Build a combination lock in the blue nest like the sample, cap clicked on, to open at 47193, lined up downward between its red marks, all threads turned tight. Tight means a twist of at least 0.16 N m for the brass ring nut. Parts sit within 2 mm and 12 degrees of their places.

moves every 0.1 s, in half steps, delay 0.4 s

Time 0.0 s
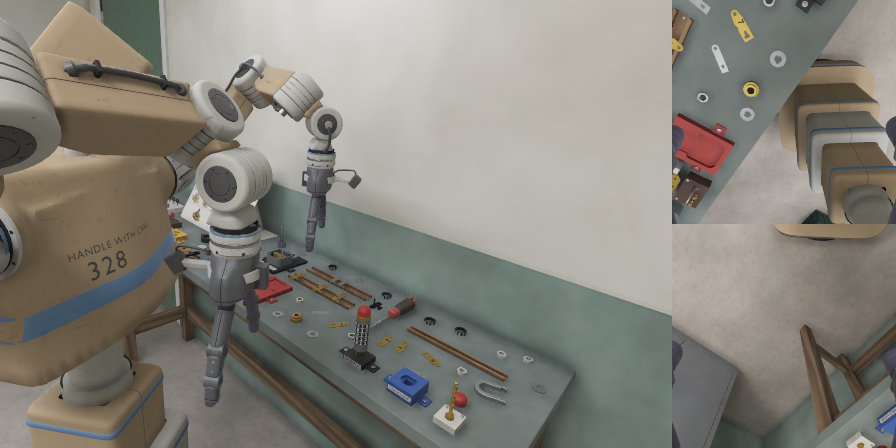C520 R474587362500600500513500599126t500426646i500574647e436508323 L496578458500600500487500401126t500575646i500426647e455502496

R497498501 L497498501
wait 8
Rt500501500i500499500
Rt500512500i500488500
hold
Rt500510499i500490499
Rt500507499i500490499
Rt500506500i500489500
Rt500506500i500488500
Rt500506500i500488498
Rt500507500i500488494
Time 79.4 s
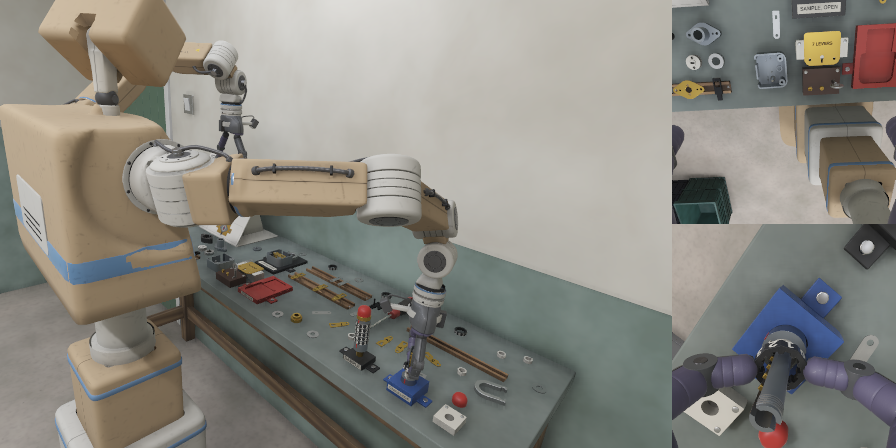C520 R548632417489599490513512599026t500476630i500519631e521536391 L428563545500600500571500430126t500575646i500426647e374492539

hold
R495496497
R495498497
R496500499
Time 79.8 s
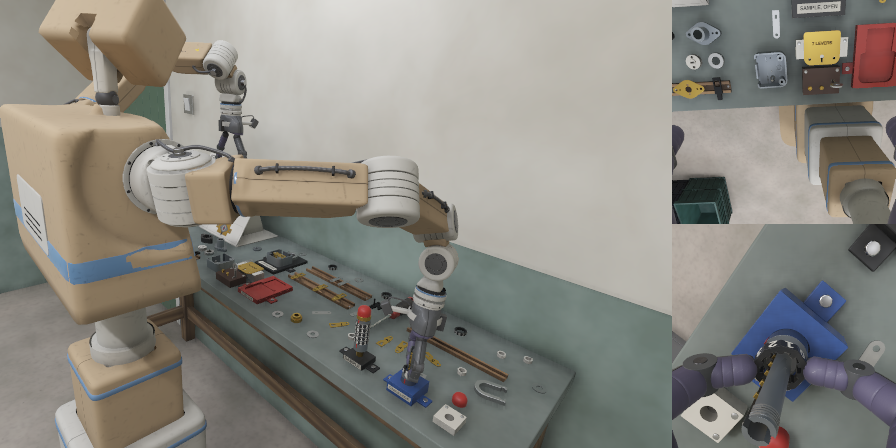C520 R547633417488599488512514598026t500476630i500519631e521537393 L428562544500600500571500430126t500575646i500426647e374492539

R496502499
hold
R498500499
hold
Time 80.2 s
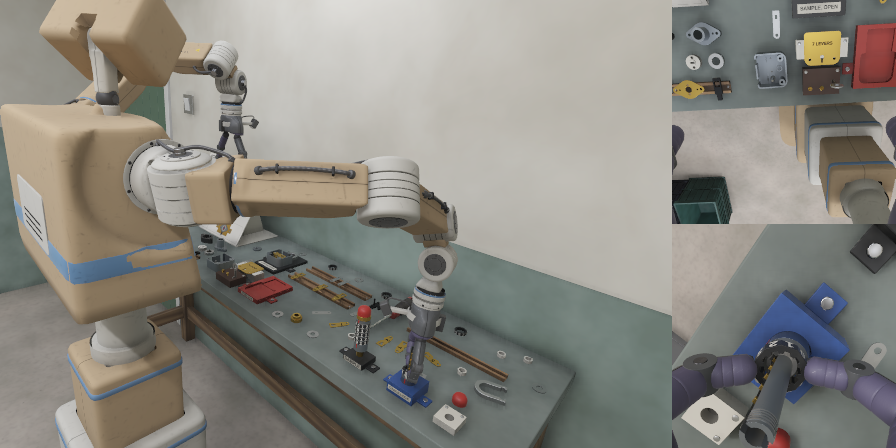C520 R547633416488599488512513598026t500476630i500519631e521537392 L428563545500600500571500430126t500575646i500426647e374492539

hold
R496496499
R496496499501498498500
R496500499513498488500
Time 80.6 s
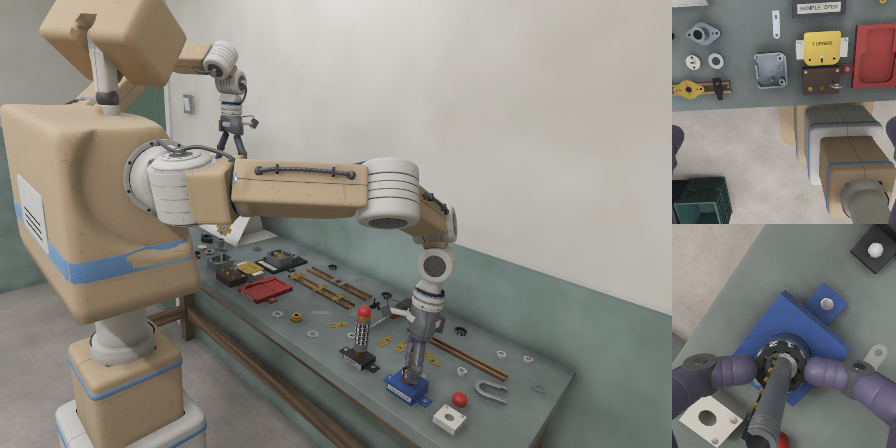C520 R547634416488599488512513598026t500476630i500519631e521537392 L428563545500600500571500430126t500575646i500426647e374492539

R496502499525496477500
R496498499520498480500e493512427
R496498501508500492500
L497500503
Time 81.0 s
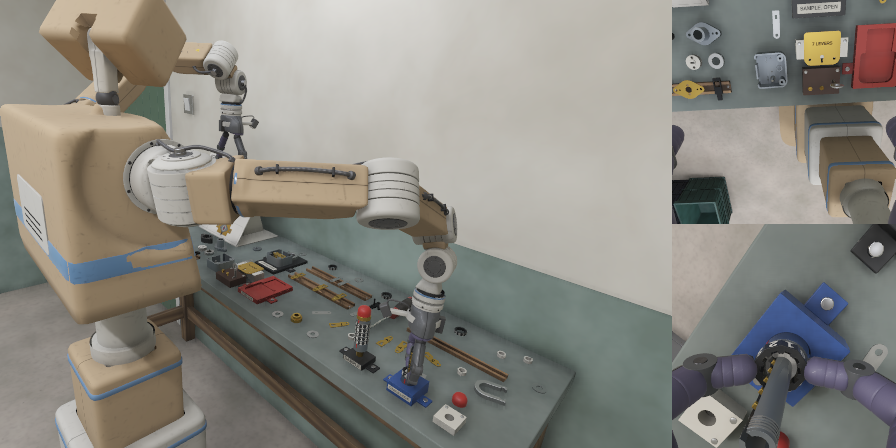C520 R547634416488599488512513598026t500476630i500519631e521537392 L428563545500600500571500430126t500575646i500426647e374492539

hold
hold
hold
Ri500496498
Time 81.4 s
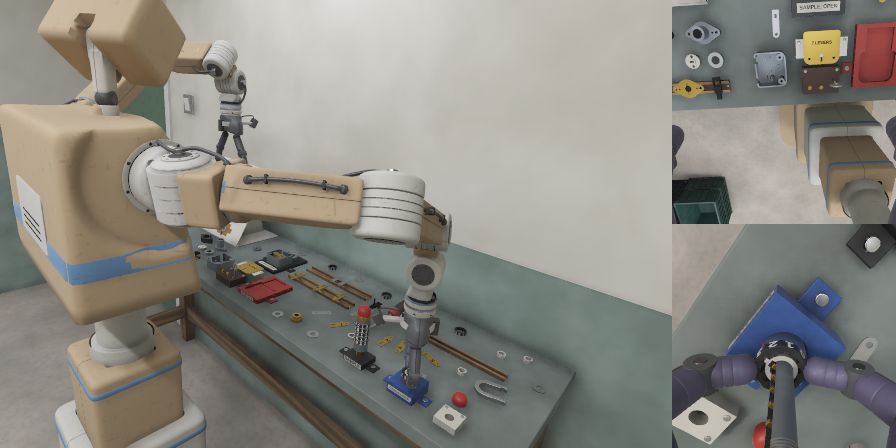C520 R547635417500600500511500599026t500476630i500519631e520539378 L428562544500600500571500430126t500575646i500426647e374492539

Rt500501500i500499500
Rt500499500i500501500
Rt500497500i500503500
Rt500496500i500504500
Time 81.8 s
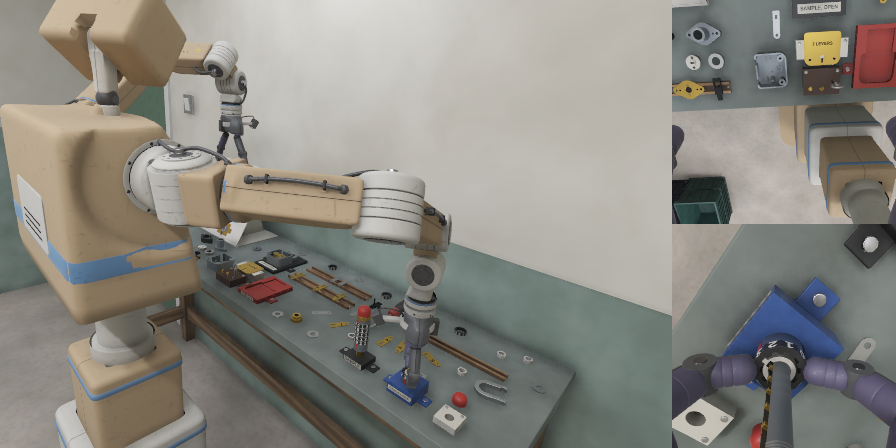C520 R547635417500600500511500599026t500476630i500519631e520539378 L428563545500600500571500430126t500575646i500426647e374492539

Ri500503500
Rt500501500i500503500
hold
hold
Ri500501500
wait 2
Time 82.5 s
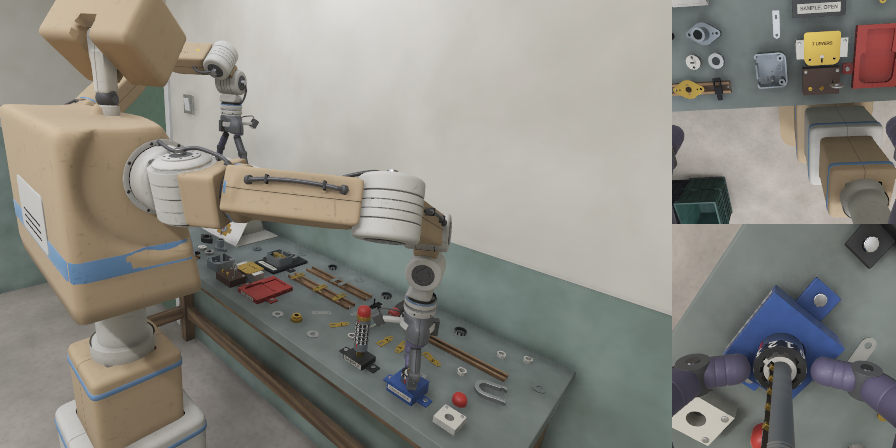C520 R547635417500600500511500599034t500473630i500524631e520539378 L428563545500600500571500430126t500575646i500426647e374492539

R498474499
R498450499
R496426501
R495410503
R483404513e495450503
R464412526e494446510
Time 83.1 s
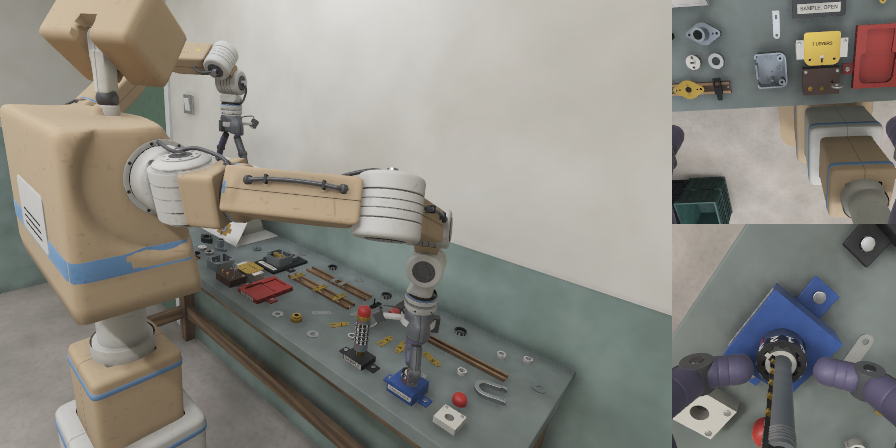C520 R547632417500600500511500599034t500474630i500525631e520538378 L428563545500600500571500430126t500575646i500426647e374492539

R437440552e497452528
R412472573e502466547
R400490583e506480561
R398496583e505484571
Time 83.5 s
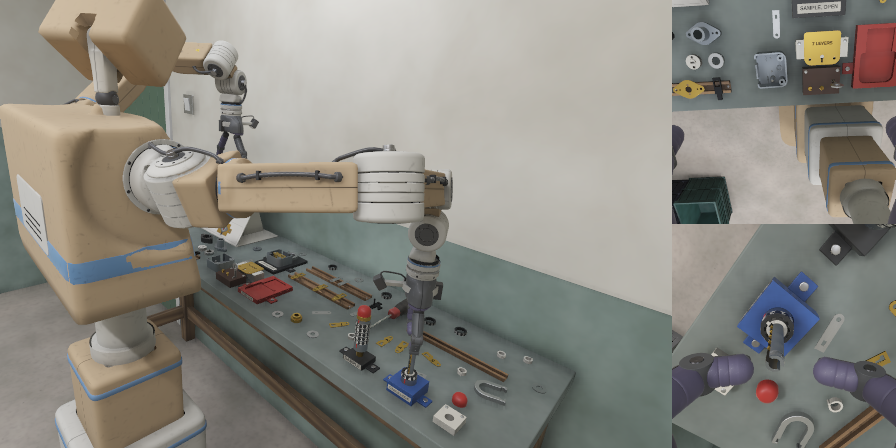C520 R545614419500600501511499599034t500474630i500525631e519530375 L428563545500600500571500430126t500575646i500426647e374492539

R397498586e502486582
R397498586e494478593
R391498587e486476603
R395498586e481486605
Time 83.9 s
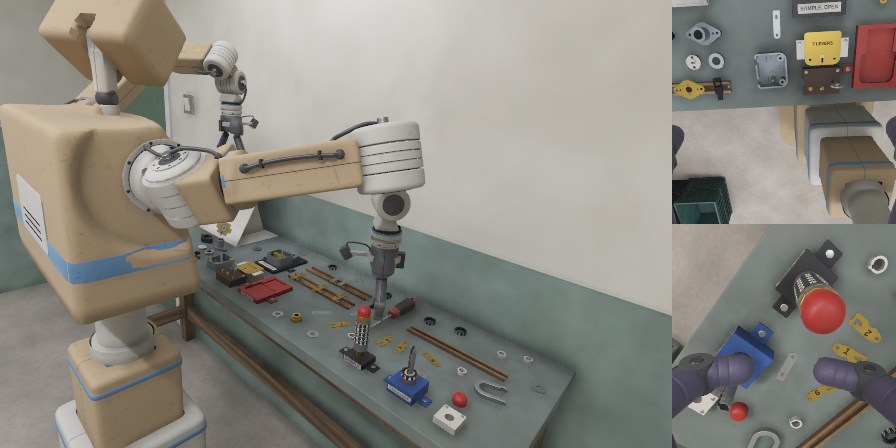C520 R528609434501600500511500599034t500474630i500525631e519523383 L428563545500600500571500430126t500575646i500426647e374492539

R397500586e473494607
R395500586e462498612
R398500583e454502606
R400510583e449512603
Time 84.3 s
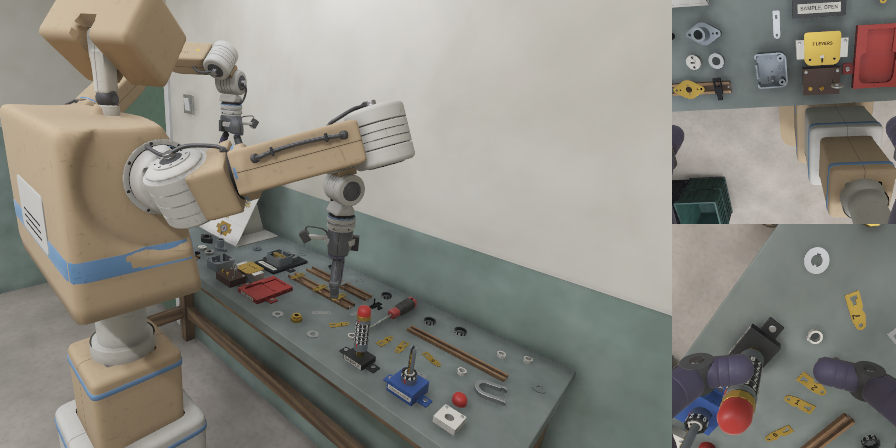C520 R506608452501600499511500599034t500474630i500525631e517518402 L428563545500600500571500430126t500575646i500426647e374492539

R419538568e454532589
R439566550e464550572
R466582526e483570546
R486586510
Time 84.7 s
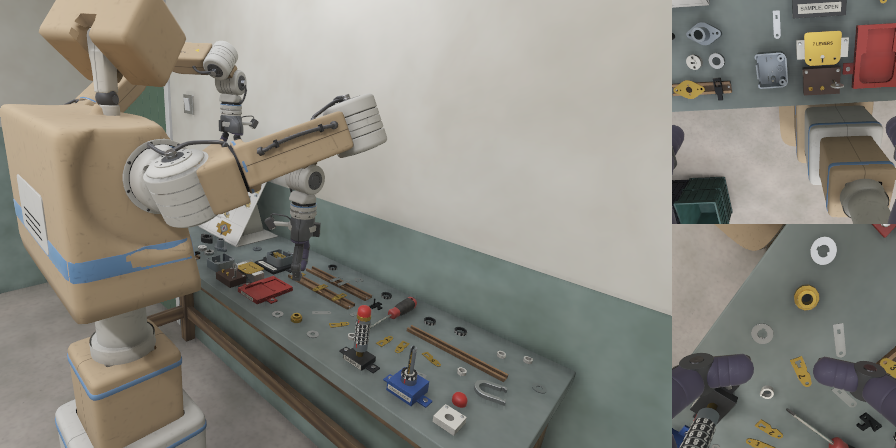C520 R485609470501600499511501599034t500474630i500525631e509516425 L428563545500600500571500430126t500575646i500426647e374492539

R498570499
R501550496
R501526496
hold
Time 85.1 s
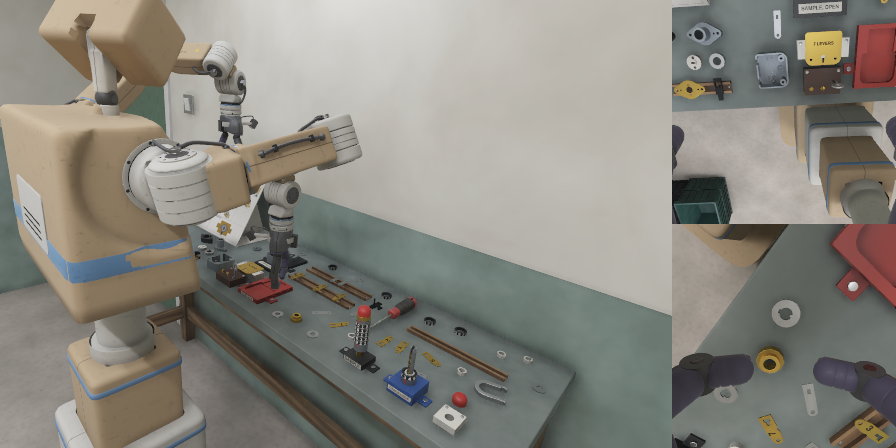C520 R474624480500600499511501599034t500474630i500525631e501526441 L428563545500600500571500430126t500575646i500426647e374492539

hold
hold
hold
hold
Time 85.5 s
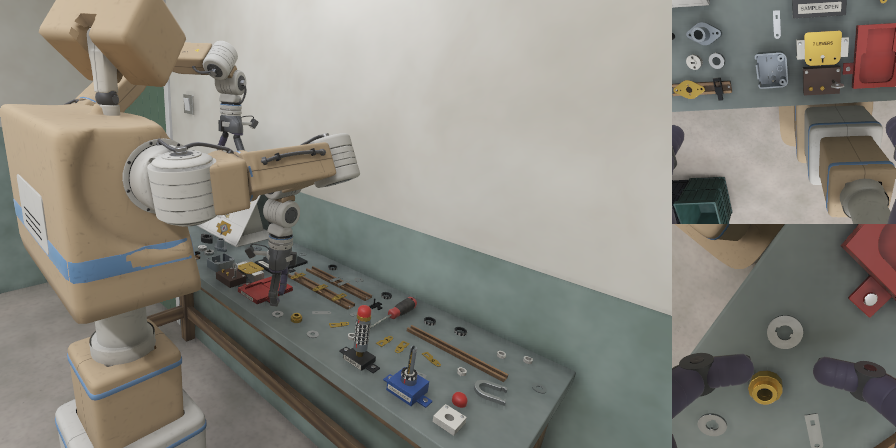C520 R474633480500600500511500599034t500474630i500525631e501535443 L428563545500600500571500430126t500575646i500426647e374492539

hold
R501498498
hold
R501498496
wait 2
R498518499500508500500
R496538501500514500500
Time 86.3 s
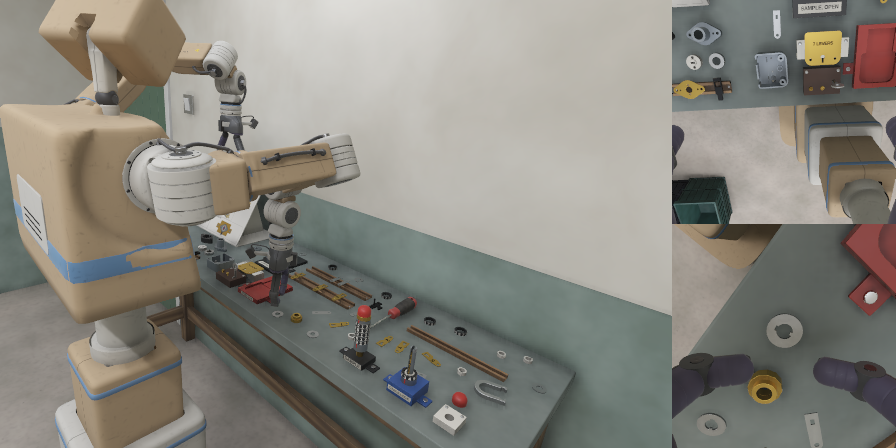C520 R474633480500600500511500599034t500474630i500525631e501535443 L428563545500600500571500430126t500575646i500426647e374492539

R494544502500514500500
R496540501502512499500
R498530499
R497518497
